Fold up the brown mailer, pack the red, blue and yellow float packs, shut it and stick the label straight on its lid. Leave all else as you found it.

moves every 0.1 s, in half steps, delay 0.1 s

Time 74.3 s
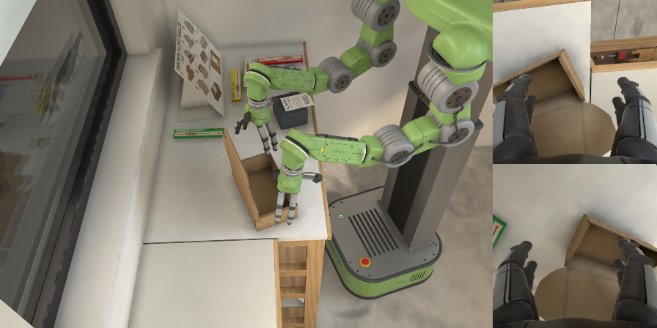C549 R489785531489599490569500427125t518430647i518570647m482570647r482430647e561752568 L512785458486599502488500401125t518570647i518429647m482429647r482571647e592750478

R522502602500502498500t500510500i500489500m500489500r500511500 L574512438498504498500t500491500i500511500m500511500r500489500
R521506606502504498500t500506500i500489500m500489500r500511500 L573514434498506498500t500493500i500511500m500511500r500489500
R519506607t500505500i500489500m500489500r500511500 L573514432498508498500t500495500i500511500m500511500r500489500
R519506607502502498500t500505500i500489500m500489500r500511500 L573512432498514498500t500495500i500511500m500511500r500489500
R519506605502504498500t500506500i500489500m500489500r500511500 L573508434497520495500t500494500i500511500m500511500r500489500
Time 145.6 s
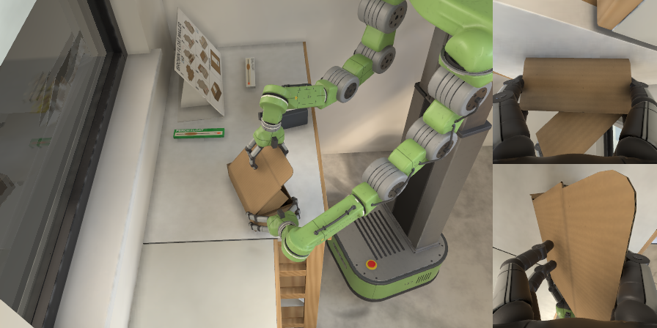C549 R495782500483598494593518531063t519461647i518540646m482541646r482461646e560749550 L500808467473553581405500468126t520579642i518422643m482424643r482579642e580758456

Rm500498501
R501504504499498506500t500501500i500498500r500502500
R506504511495494515500t500506499i500491499m500491499r500509499
R509504516491492525500t500507499i500491499m500490499r500509499
R510502512490494531500t500508499i500490499m500490499r500510499
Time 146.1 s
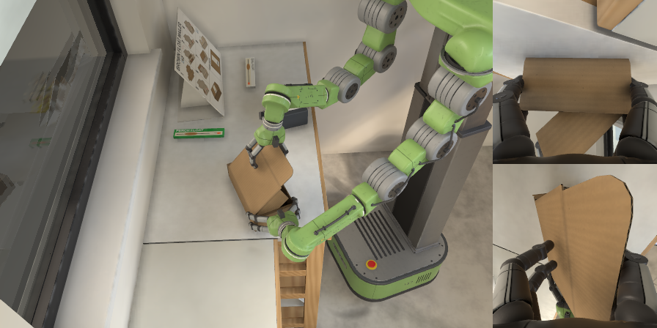C549 R496782502476597491591525533055t519464646i518535646m482536646r482466646e566754554 L500808467473553581405500469126t520579642i518422643m482424643r482579642e580758456

R511500508488498532500t500508500i500490499m500490499r500510499 Li500544508m500533507r500465509
R513498504488500534500t500508499i500490498m500490498r500511498
R513496504488500534500t500508499i500491498m500491498r500511498
R513494504486500534500t500508499i500491498m500491499r500512498
R513494506486500534500t500508499i500491499m500491499r500512498
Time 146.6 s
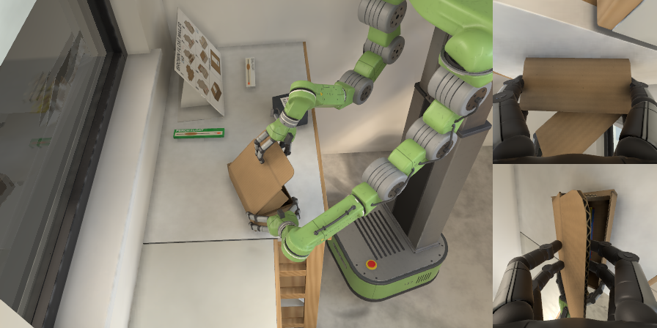C549 R497781503448583480577556530029t519476645i518521644m482521644r482477645e580766564 L500808467474553581405500469126t520579642i518422643m482424643r482579642e580758456

R513496506488500534500t500508498i500491498m500491498r500512497
R515498507488500534500t500507499i500493499m500493499r500510498
R517498507485500536500t500503500i500498500m500498500r500505499
R519498508486500534500t500501501i500500501m500500501r500504500
R519498508488500532500i500502502m500502502r500501501
